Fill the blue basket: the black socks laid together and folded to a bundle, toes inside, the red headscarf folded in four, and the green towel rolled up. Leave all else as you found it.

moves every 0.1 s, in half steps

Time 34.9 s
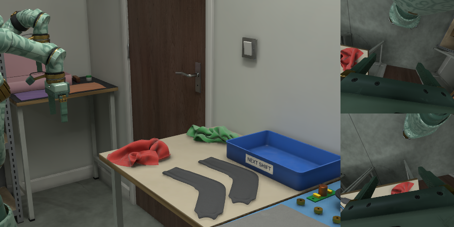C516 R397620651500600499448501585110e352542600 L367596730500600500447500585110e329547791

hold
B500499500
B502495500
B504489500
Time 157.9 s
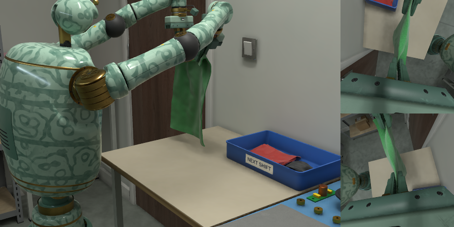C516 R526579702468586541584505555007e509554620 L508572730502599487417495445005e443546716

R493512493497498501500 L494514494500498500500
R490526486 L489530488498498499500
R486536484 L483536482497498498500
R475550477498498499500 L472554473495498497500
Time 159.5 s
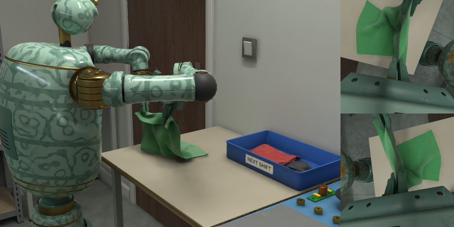C516 R490636677468591525577510562007e521581593 L469634703508596474423490437005e408583762

R434582463492496497500 L429590459494496498500
R435582461494496498500 L429590459493496500500
R435580461494496498500 L430588460491494499500
R439574466494494498500 L434582463
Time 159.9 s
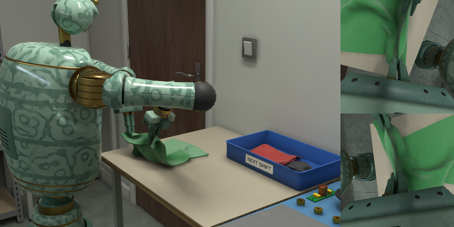C516 R477654669469593520576512564007e520589593 L455653695510595470425488435005e400595763

R444566469 L441572467494496498500
R455554474496496500500 L453558473
R465542480496498500529 L464544479496498500531
R479524489 L477526488498498499500
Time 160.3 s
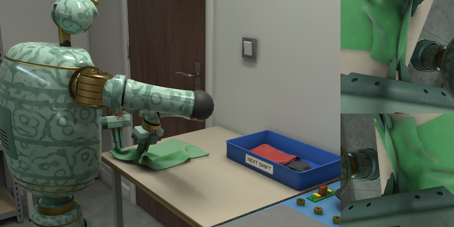C516 R467666664468594516574514566024e519596595 L445666689512594467426486434022e393604762

hold
hold
hold
R502480501 L502478501
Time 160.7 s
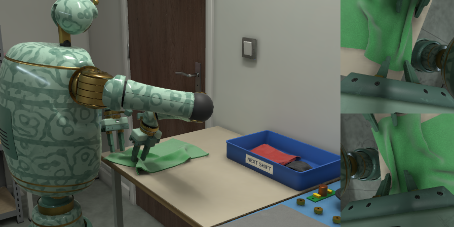C516 R466667663468594516574514566036e519597595 L444667688512594467426486434036e392605762

R503452502500500500503 L503450502
R517424511501500498500 L520422513501502498503
R538408522502504497504 L542408527504504498500
R565418536503506495500 L572418543505508496500
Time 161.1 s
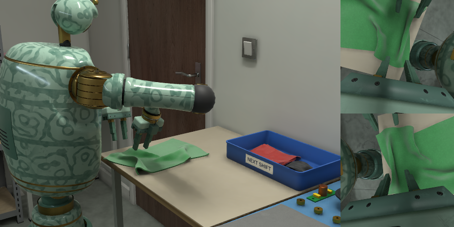C516 R470653665470594517575512565040e520589594 L448653691513594468425488434039e395597764

R585444549503508495500 L596446554503510495500
R599474556504510493500 L609478560504510493500
R604498559504510493503 L614500563504510493504
R606516558507510493500 L614518563507510493500
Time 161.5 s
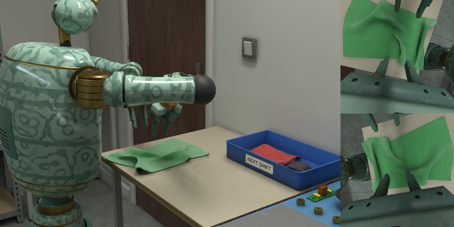C516 R489646677475594521579507560043e520583596 L469647703514594469420492440043e403592763

R604530557507510493500 L612530562507508493500
R596538550505510492500 L602536556505508492500
R585540542504508493500 L590538548505506492500
R567536533503506495500 L573532537504504493500
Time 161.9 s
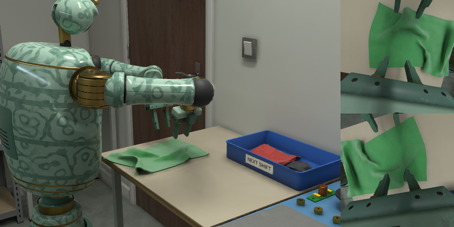C516 R510652687480595526583502555043e519587602 L490653715517594471417498445043e415593757

R550530525502504497503 L556526528
R529518514 L531518518
R510508506 L512510508
hold
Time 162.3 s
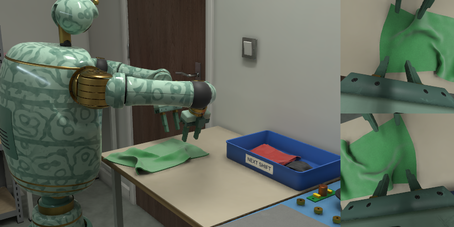C516 R517656691482595527584501554046e518590606 L498657719517594472416499445043e420595754

R498500499501500498500
hold
hold
hold
R502508504 L501510503
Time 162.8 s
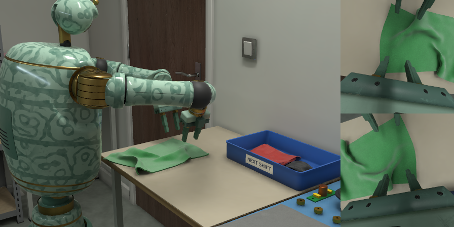C516 R517657691482595527584500554046e518590606 L498657719518594472416500445043e420595754

R506522509 L503522507
R509536513 L504536509
R510544514 L504544509
R508550510 L503550507
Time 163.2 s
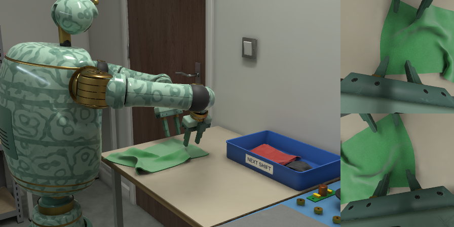C516 R519663693482595527584500554046e516594610 L499664721518594472416500445043e420598752

R505550508 L502548504
R502540504 L502540501
R499526502500500500488 L499526502501500498490
R495512497 L494512498
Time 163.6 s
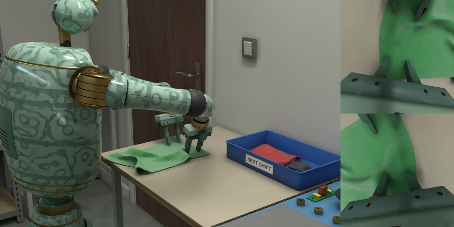C516 R520671694482595527584500554044e514598612 L500672721518594472416500445033e421603750

R491510492500500500490 L489506495500500500490
R489510491500500500490 L488506492
R488508490499500502490 L488506492501500503490
R485508490497500501490 L487506491501500503490
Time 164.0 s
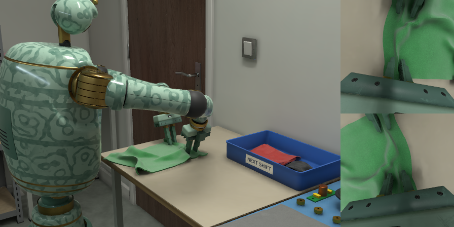C516 R518671693483594528584499554025e515599610 L498672720518594473416500445014e420603751

R485510490497500501490 L487506491499500502493
R486510489499500502490 L485506490500500500493
R486510489 L487506491
L490506494
